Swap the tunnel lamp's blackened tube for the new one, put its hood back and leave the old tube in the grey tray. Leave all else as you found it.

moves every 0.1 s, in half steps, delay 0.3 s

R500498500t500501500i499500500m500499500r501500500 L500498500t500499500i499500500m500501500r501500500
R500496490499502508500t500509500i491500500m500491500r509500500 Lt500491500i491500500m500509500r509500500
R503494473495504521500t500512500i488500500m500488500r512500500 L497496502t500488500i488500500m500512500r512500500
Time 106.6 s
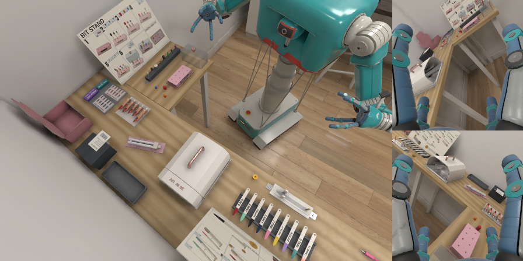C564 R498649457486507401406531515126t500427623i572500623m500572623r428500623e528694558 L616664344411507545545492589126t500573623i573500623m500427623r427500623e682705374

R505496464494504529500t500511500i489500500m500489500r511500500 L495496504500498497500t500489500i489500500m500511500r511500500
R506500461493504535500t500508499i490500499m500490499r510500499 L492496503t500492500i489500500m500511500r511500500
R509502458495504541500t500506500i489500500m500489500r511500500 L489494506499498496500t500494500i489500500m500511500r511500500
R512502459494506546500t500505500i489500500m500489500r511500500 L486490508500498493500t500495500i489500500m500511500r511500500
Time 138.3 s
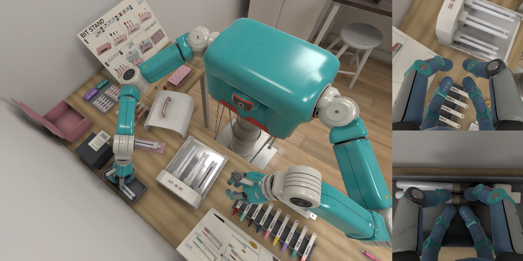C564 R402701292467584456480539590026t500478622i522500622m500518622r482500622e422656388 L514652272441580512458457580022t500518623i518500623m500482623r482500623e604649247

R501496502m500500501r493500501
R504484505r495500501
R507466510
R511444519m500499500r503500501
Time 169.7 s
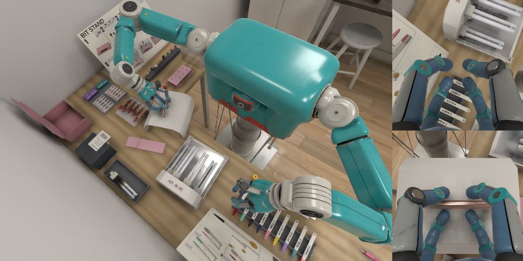C564 R449675369557581485427542446028t500480623i521500623m500522623r478500623e422625449 L518652266441580511458457580022t500518623i518500623m500482623r482500623e610647248

Rt500506500i495500500m500495500r504500500
Rt500500499i495500500m500495500r504500500
Rt500500499i495500500m500500499r505500500
Rt500503499i498500499m500498499r501500500
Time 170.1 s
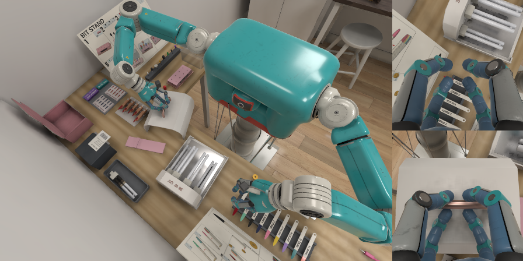C564 R449675369557581485427542446020t500485624i517500623m500518623r481500623e422625449 L518652266441580511458457580022t500518623i518500623m500482623r482500623e610647248

Rt500510496i491500495m500489495r508500496
Rt500516492i483500489m500481490r517500490
Rt500518490i478500486m500476487r522500487
hold
Ri481500488
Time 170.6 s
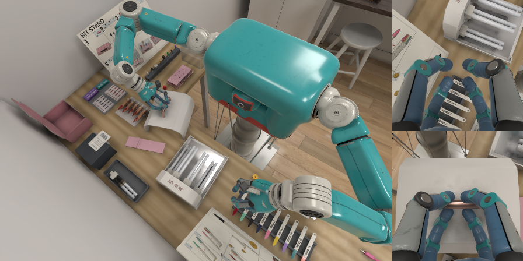C564 R449675369557581485427542446015t500488623i512500622m500516623r484500622e422625449 L518652266441580511458457580022t500518623i518500623m500482623r482500623e610647248

Ri481500489
Rm500478487
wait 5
R503484500
R502466499
R505440494500502500500
R509420486500504500500
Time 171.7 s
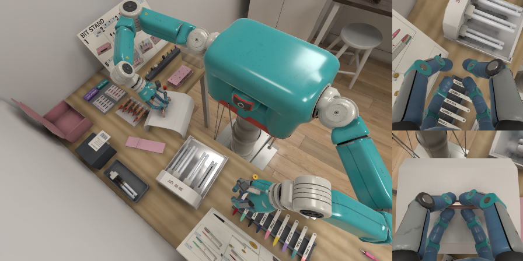C564 R449674369557581485427542446014t500488623i511500622m500515623r485500622e422624449 L518652266441580511458457580022t500518623i518500623m500482623r482500623e610647248

R517406470500508500500
R528400454500512500500e485484456
R540412436500514500500e479488434 L503498500
R548434420500516500500e474496415
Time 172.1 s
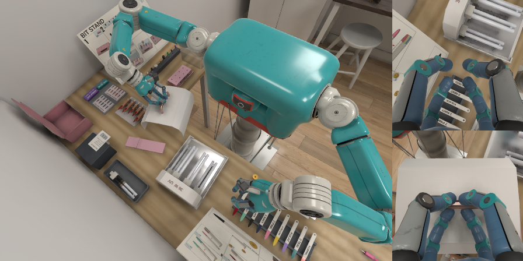C564 R451659365556581483425542449014t500488623i511500622m500515623r485500622e422621447 L518652266441580511458457580022t500518623i518500623m500482623r482500623e610647248

R556462407500518500500e476500401
R559484402500520500500
R562494399500518500500
R561496398499518498500
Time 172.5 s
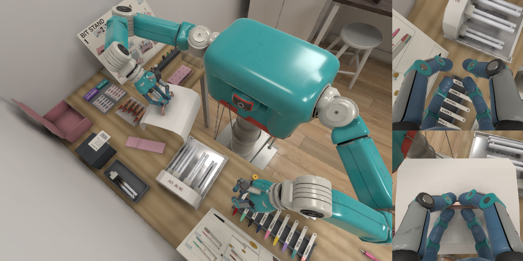C564 R461645348554581477419542458014t500488623i511500622m500515623r485500622e417620429 L518652266441580511458457580022t500518623i518500623m500482623r482500623e610647248

R561498398499516498500
R559502402497514500500e518490397
R548522417498512501500e519494419
R534542438498508501500
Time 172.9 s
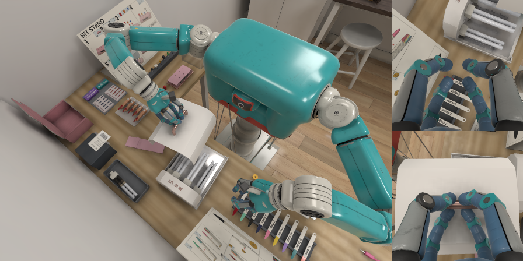C564 R476644323551581470415543470014t500488623i511500622m500515623r485500622e416620404 L518652266441580511458457580022t500518623i518500623m500482623r482500623e610647248

R517560465
R503570488499502498500i483500489m499478487r521500487
R499564498m499478486
R500552503m499478487
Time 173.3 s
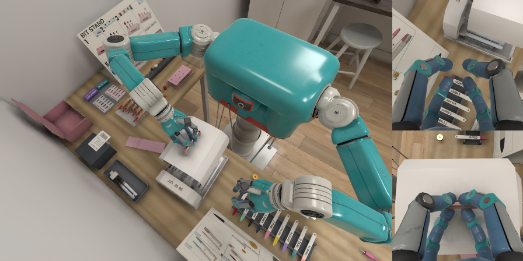C564 R482653311549581467413542474013t500488623i511500622m500515623r485500622e419621390 L518652266441580511458457580022t500518623i518500623m500482623r482500623e610647248

R501542502m499478487
R500532503m498478487
R500516503m498478487
R501502502m498478487
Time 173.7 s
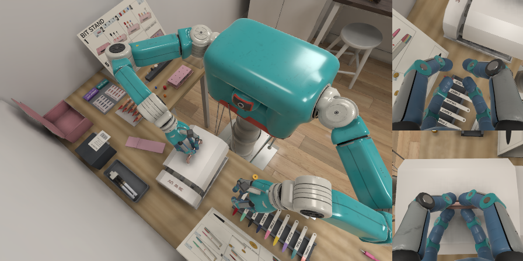C564 R482666311549580467413543474013t500488623i511500622m500515623r485500622e418628390 L518652266441580511458457580022t500518623i518500623m500482623r482500623e610647248

Rm498478487
Rm498478487
Rm498478487
Ri483500490m498478487
Rm498478487
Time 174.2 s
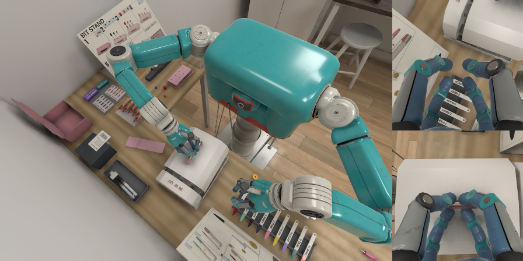C564 R482668311549580467413543474013t500488623i511500622m500515623r485500622e418630390 L518652266441580511458457580022t500518623i518500623m500482623r482500623e610647248

R501494502m498478487
Rm498478487
Rm498478487
Rm498478487
Rt499515491m498478487
R498496501497502500500t499515491m498478487
R495496496492504499500t499515491m498478487
R492496493489504498500t499515491m498478487
R492498496490502497500t499515491m498478487
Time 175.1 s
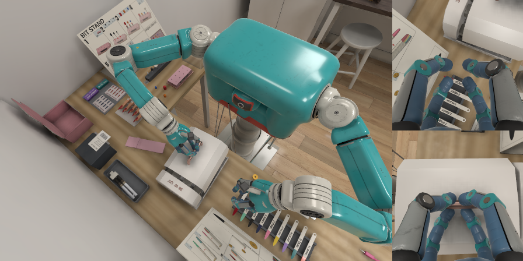C564 R482668310549580467413542474013t500488623i511500622m500515622r485500622e418630390 L518652266441580511458457580022t500518623i518500623m500482623r482500623e610647248

R493500498492500496500t499515491m498478487
R494502499t499515491m497478487
R496504498499500498500t499515491m497478487
R497506500502500499500t499515491m497478487
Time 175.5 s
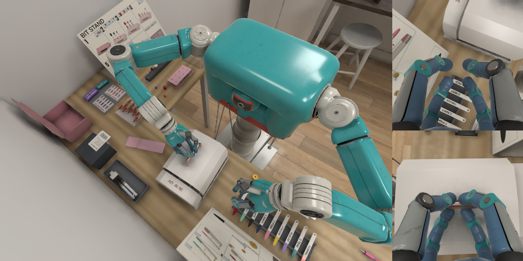C564 R480668309550577460413542473013t500488623i511500622m500515622r485500622e417632393 L518652266441580511458457580022t500518623i518500623m500482623r482500623e610647248

R497506500502500499500t499515491m497478487
R496504501502500499500t499515491m497478487
R494500502502500499500t499515491m497478487
Rt499515491m497478487
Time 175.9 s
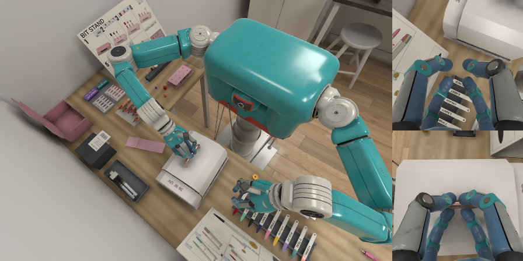C564 R479670309551576460414543473013t500488623i511500622m500515622r485500622e417633393 L518652266441580511458457580022t500518623i518500623m500482623r482500623e610647248

R498498501501502502500t499515491m497478487
R503500500502502503500t499515492m497478487
R506502498504500505500t499515492m497478487
R508502497504500505500t499515492m497478487
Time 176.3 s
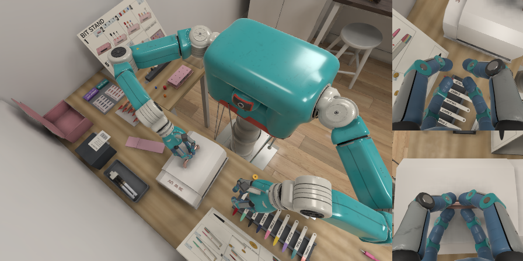C564 R478671309551576461414544474013t500488623i511500622m500515622r485500622e417634394 L518652266441580511458457580022t500518623i518500623m500482623r482500623e610647248

R508502497504500505500t499516491m497479487
R508504497t499516491m497479487
R506504498501500502500m497479487
R506500501t499515491m497479487
